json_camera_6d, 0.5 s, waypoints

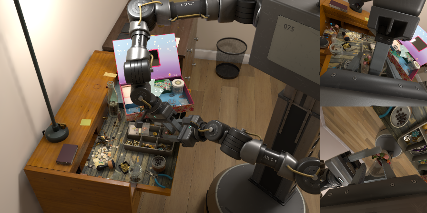R 61 90 1228, 61 67 42, -56 0 83, 45. L 38 87 1236, -74 0 67, 43 -76 48, 61. Camera 1848, 0 -73 -69
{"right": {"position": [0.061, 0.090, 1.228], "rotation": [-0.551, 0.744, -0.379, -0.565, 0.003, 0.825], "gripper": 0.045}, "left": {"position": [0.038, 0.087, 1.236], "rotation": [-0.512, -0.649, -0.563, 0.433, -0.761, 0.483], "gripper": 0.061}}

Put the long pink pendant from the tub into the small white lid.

{"right": {"position": [0.060, 0.091, 1.230], "rotation": [-0.552, 0.743, -0.379, -0.587, -0.024, 0.809], "gripper": 0.045}, "left": {"position": [0.038, 0.086, 1.236], "rotation": [-0.512, -0.653, -0.558, 0.433, -0.757, 0.489], "gripper": 0.052}}
